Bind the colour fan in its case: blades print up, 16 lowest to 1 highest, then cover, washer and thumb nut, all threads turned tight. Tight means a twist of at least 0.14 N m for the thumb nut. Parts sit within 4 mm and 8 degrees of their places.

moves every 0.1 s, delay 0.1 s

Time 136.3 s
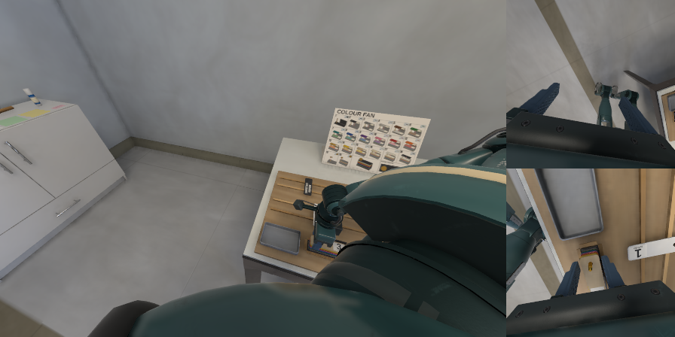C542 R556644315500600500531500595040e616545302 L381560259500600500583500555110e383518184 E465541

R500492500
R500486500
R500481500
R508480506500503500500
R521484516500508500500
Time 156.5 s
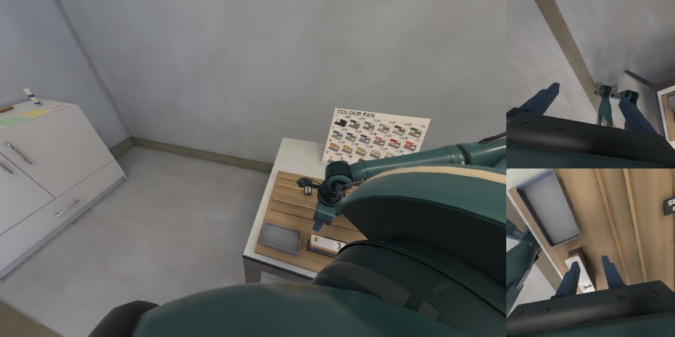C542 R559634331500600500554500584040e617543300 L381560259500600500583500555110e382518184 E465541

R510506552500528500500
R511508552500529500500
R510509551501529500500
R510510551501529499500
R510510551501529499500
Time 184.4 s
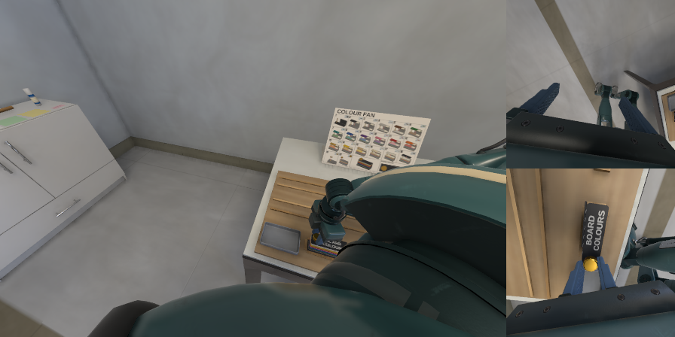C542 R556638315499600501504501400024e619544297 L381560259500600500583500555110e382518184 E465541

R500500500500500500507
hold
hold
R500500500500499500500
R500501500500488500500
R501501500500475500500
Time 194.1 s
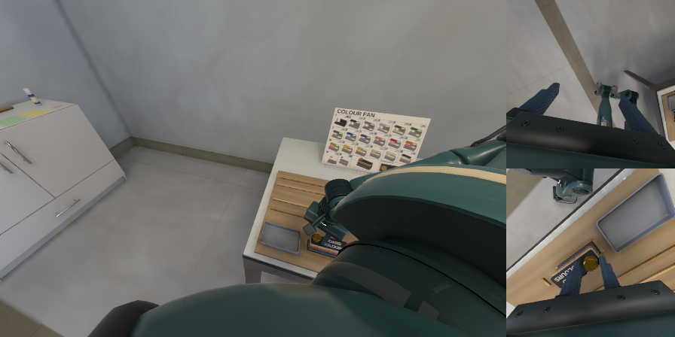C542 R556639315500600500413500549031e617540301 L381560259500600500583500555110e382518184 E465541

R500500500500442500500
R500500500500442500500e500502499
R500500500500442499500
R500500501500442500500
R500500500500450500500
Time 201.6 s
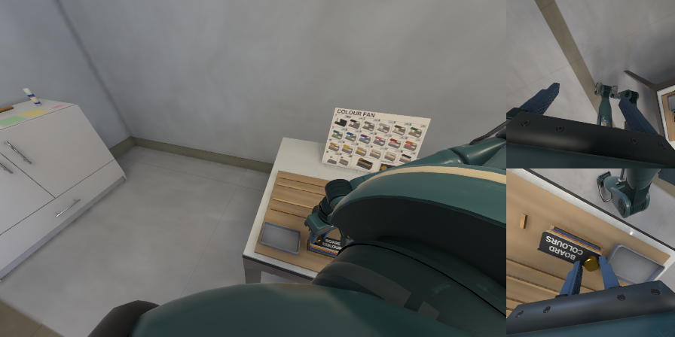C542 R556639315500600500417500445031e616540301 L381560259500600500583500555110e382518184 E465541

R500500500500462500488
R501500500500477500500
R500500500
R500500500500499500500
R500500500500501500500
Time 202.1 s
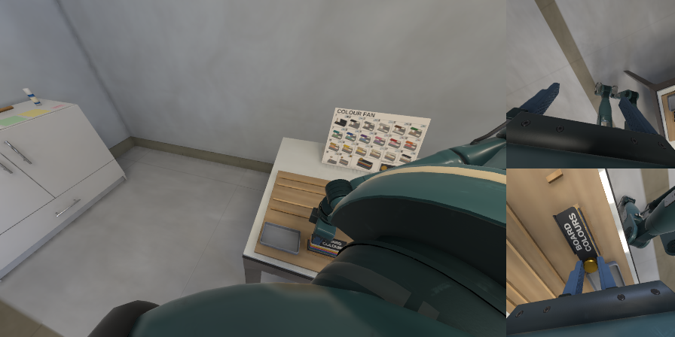C542 R556639315499600501451500413025e616540301 L381560259500600500583500555110e382518184 E465541

R500500500500511500494
R500500500500524500500
R500500500500539500500
R500500500500551500500
R500500500500557500500
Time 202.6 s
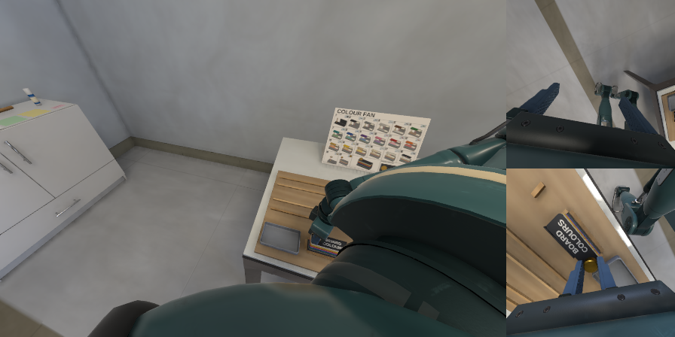C542 R556639315500600501418500442024e616540301 L381560259500600500583500555110e382518184 E465541

R500500500500558501500
R501500500500558501500
R501500500500558500500e502504497
R501500500500559500500
R501501500500558500500
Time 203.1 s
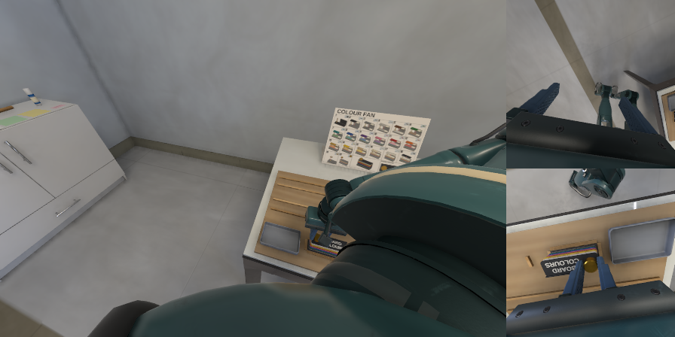C542 R556639315500600500411500546024e617541301 L381560259500600500583500555110e382518184 E465541

R501501500500559500500
R501501500500559500500
R501501500500558500500
R502501500500559500500
R502501500500559500500
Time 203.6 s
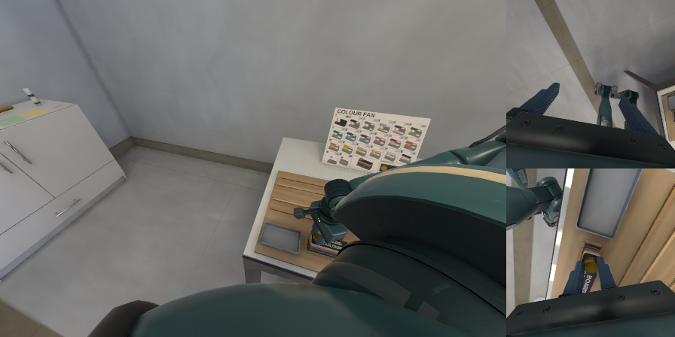C542 R556639315500600500501500600024e617541300 L381560259500600500583500555110e382518184 E465541

R502501499500558500500e502503497
R502501499500558500500
R501501499500559500500
R501501499500559500500
R501501499499558500500
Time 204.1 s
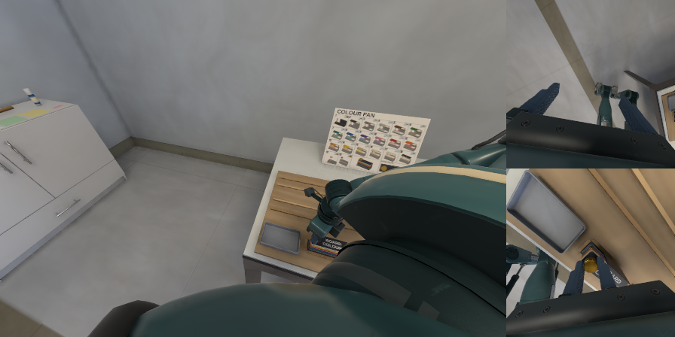C542 R556640315499600501589501545024e618542299 L381560259500600500583500555110e382518184 E465541

R501501499499558500500
R501501499499559500500
R501501499500558500500e503504497
R501500499500558500500
R500500499500558500500
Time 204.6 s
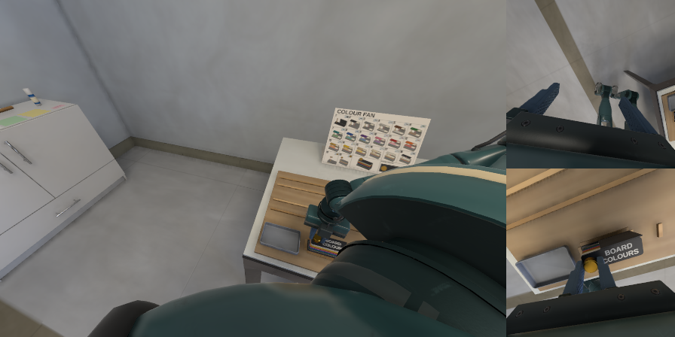C542 R556640315499600501581501441024e618543298 L381560259500600500583500555110e382518184 E465541

R500501499499557500500
R500501499499549501500
R500500500500539501500
R500500500500523500500
hold
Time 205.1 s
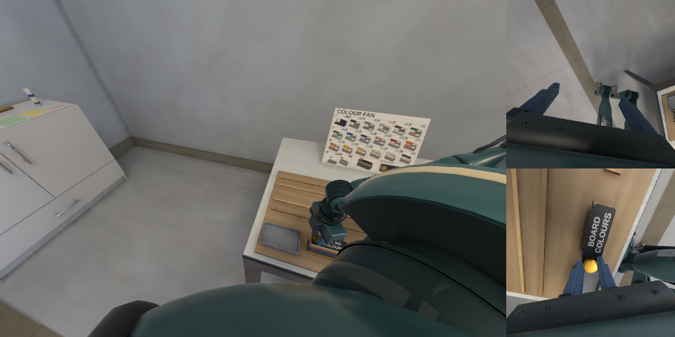C542 R556640315499600501505501400024e618544298 L381560259500600500583500555110e382518184 E465541

hold
R500500500500500500510
R500500500500500500507
hold
R500500500500490500500
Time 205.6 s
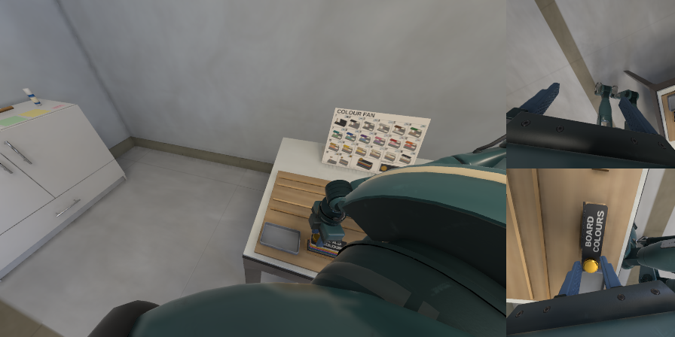C542 R556640315499600501502501400031e618544298 L381560259500600500583500555110e382518184 E465541

R500500500500476500500
R499500500500461500500
R500500500500449500500e500501500
R500500500500443500500
R500500500501442500500
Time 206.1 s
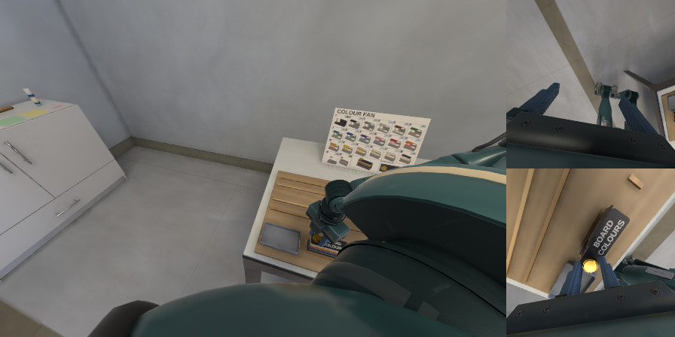C542 R556640315499600500562501422031e618543299 L381560259500600500583500555110e382518184 E465541

R500500500501442500500
R500500500500442500500
R500500500500443499500
R500500500500443499500e501501501
R500500500500443500500
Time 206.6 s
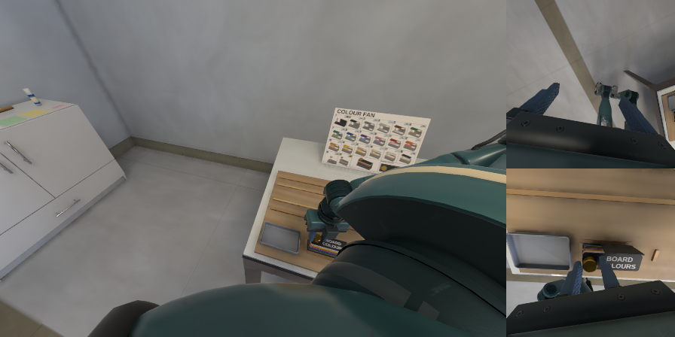C542 R556640315500600500598500518031e617543300 L381560259500600500583500555110e382518184 E465541

R500500501500443500500
R500500500500443500500
R500500500500443500500
R501500500500443500500
R500500500500442500500
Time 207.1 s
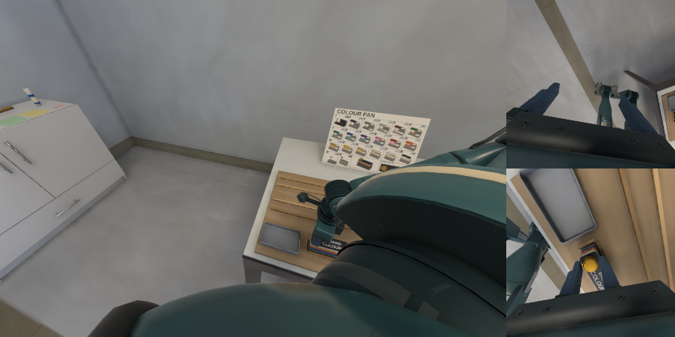C542 R556640315500600500530500595031e617542300 L381560259500600500583500555110e382518184 E465541

R500500500500443500500e501501499
R500500500500443500500
R500500500501442500500
R500500500500442500500
R500500500500443500500
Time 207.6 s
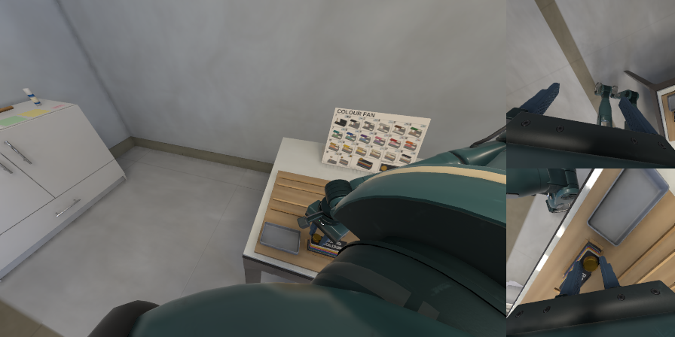C542 R556640315499600501430499571031e617541301 L381560259500600500583500555110e382518184 E465541

R500500500500442500500
R500500500500443499500
R500500500500443499500
R500500500500451500500e501501499
R500500500500462500488
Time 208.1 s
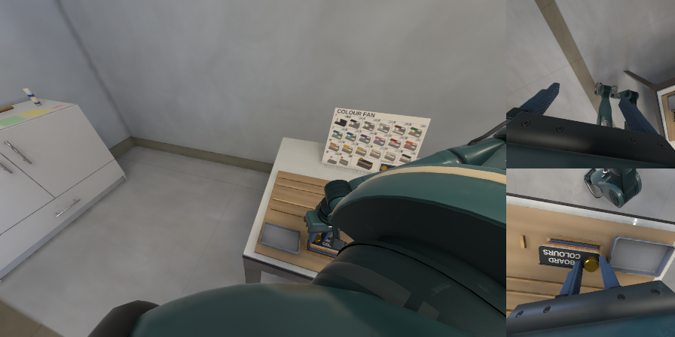C542 R556640315500600500404500473031e616540301 L381560259500600500583500555110e382518184 E465541

R500500501500478500500
R501500500500492500500
hold
R501500500500501500500
R501500500500511500494
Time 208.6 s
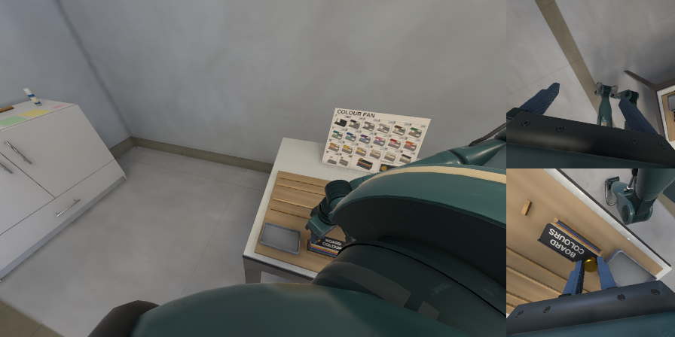C542 R556640315499600501415499448024e617541301 L381560259500600500583500555110e382518184 E465541

R501500500500524500500
R501500500500539500500
R501501500500550500500
R501501500500556500500
R501501500500557500500
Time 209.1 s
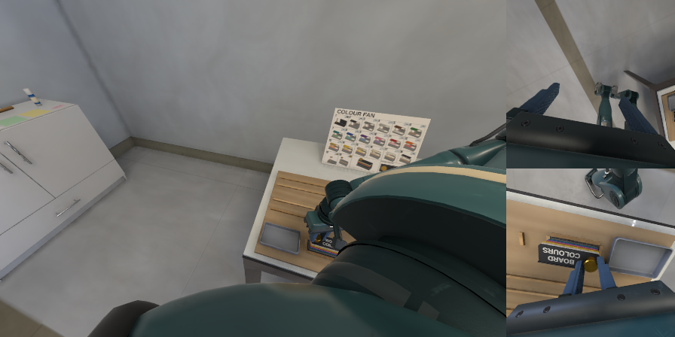C542 R556640315499600501400499509024e617541301 L381560259500600500583500555110e382518184 E465541

R501501500500557500500
R501501500500558500500e503504497
R501501500500558500500
R501501500500559500500
R501501500500557500500
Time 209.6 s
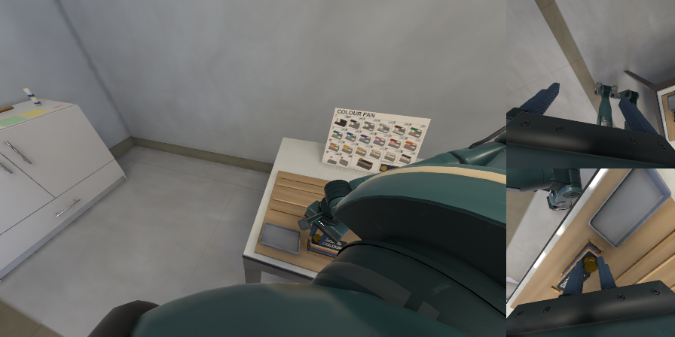C542 R556640315500600501460499592024e617542301 L381560259500600500583500555110e382518184 E465541

R501501499500557501500
R501500499500558501500
R501500499500558500500
R501501499499558500500
R501501499499558500500
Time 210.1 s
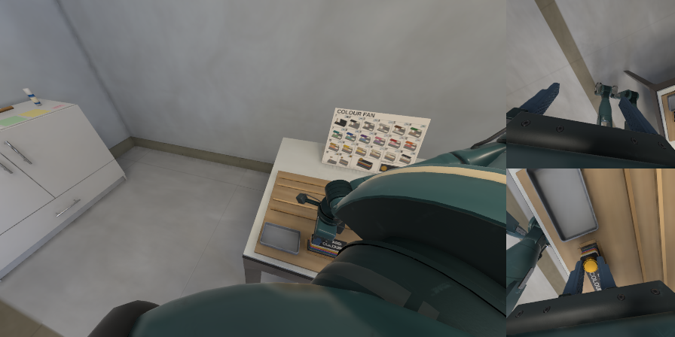C542 R556640315499600501561500579024e617542300 L381560259500600500583500555110e382518184 E465541

R501501499499552500500
R501501499500544500500e503504497
R501501499500534500500
R501501499499524500500
R501501499499519500500
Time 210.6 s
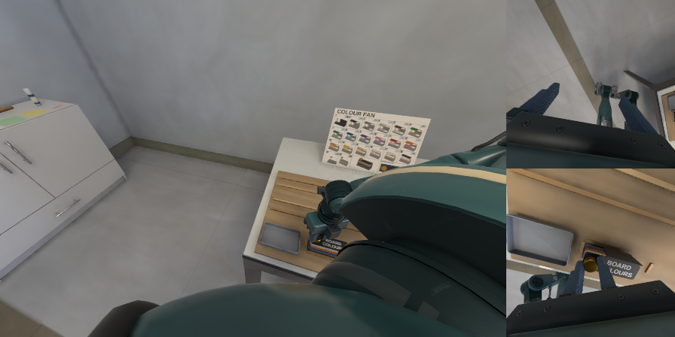C542 R556640315499600501599501511024e618543299 L381560259500600500583500555110e382518184 E465541

R501501499499518500500
R501501499500518500500
R501501499500518500500
R501501499500518500500
R501501499499518500500
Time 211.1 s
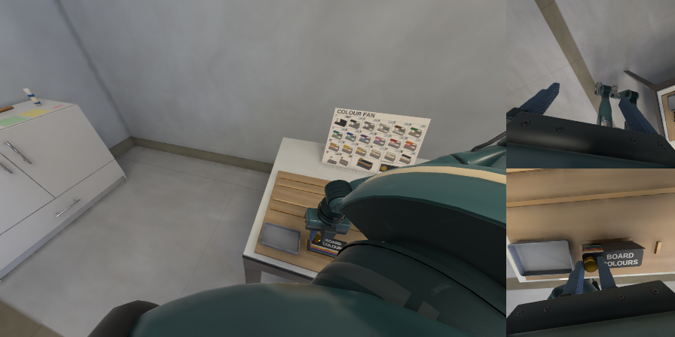C542 R556640315500600501598501478024e618543299 L381560259500600500583500555110e382518184 E465541

R500501499499518500500
R500501499500518500500
R501500499500518500500
R501500499500518500500
R500501499500514500500
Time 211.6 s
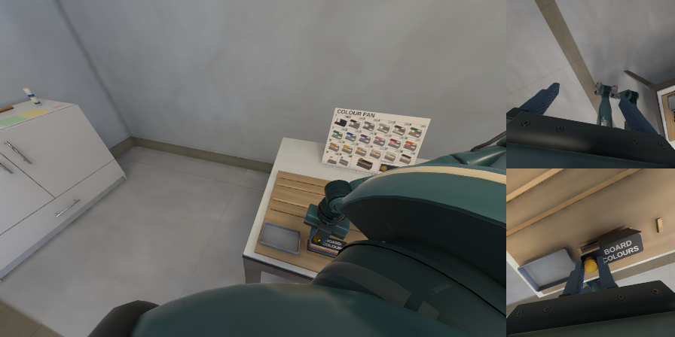C542 R556640315500600501585501448024e618543299 L381560259500600500583500555110e382518184 E465541

R500500500500495500500
hold
hold
hold
hold
R500500500500499500515
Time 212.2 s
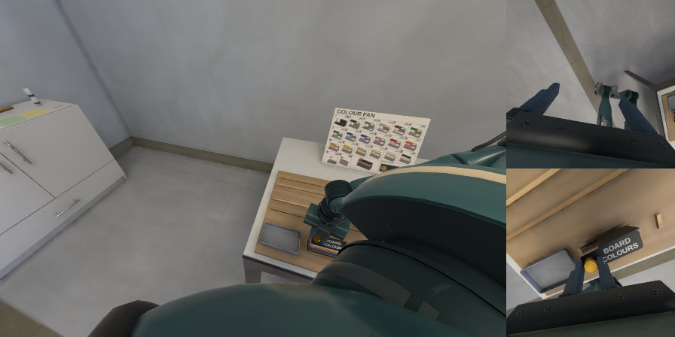C542 R556640315499600501586501448024e618543299 L381560259500600500583500555110e382518184 E465541

hold
hold
hold
R500498500
R500492500
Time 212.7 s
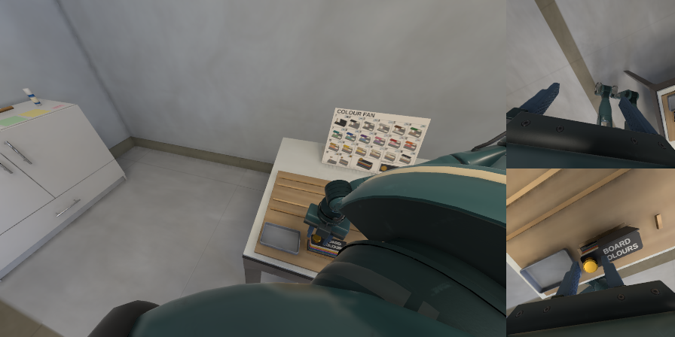C542 R556640315499600501586501449039e618543299 L381560259500600500583500555110e382518184 E465541

R500486503
R502482511499500499500
R503481518
R503484523
R504487526
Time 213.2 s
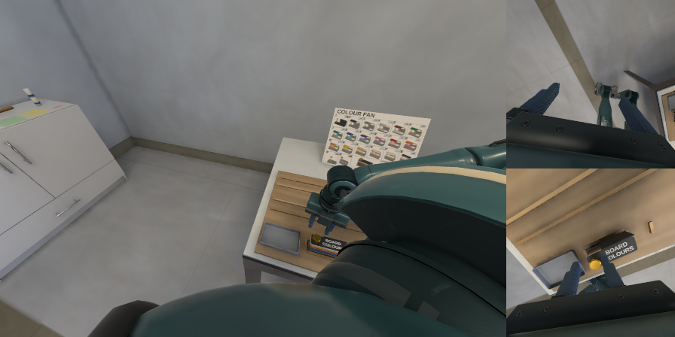C542 R557631322500600500586500449039e619541295 L381560259500600500583500555110e382518184 E465541

R504488527
R504489526
R504490523
R503492518
R502496511
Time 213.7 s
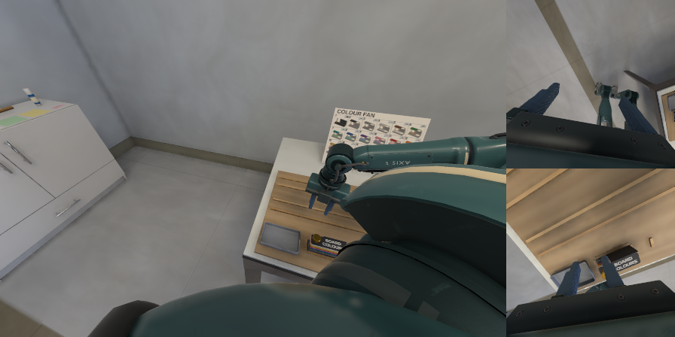C542 R559625335500600500586500449039e619542297 L381560259500600500583500555110e382518184 E465541

R500499505
R500500502
hold
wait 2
R500500499
hold
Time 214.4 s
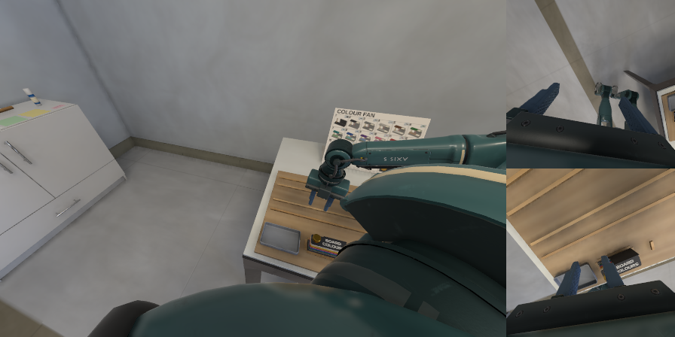C542 R560624336500600500586500449039e619542297 L381560259500600500583500555110e382518184 E465541

hold
hold
hold
hold
hold
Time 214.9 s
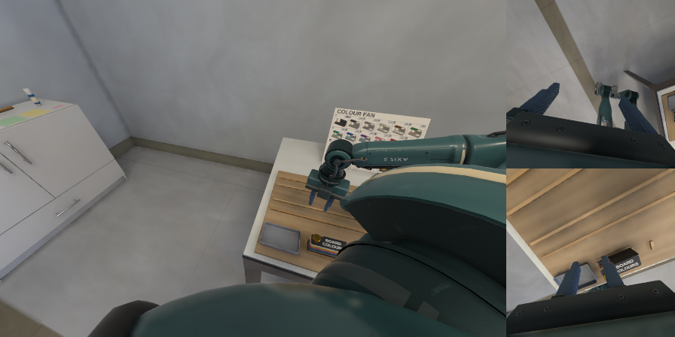C542 R560624336500600500586500449039e619542297 L381560259500600500583500555110e382518184 E465541

hold
hold
hold
hold
hold
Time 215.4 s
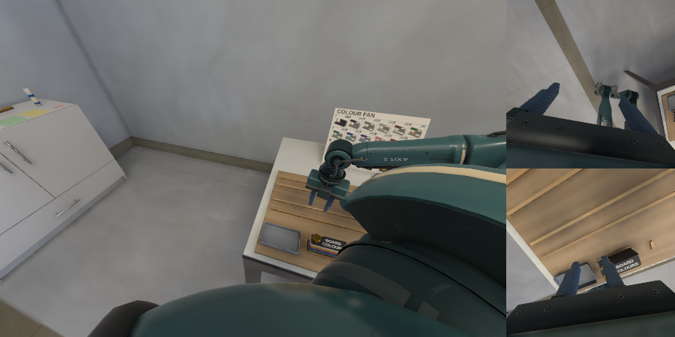C542 R560624336500600500586500449039e619542297 L381560259500600500583500555110e382518184 E465541

done
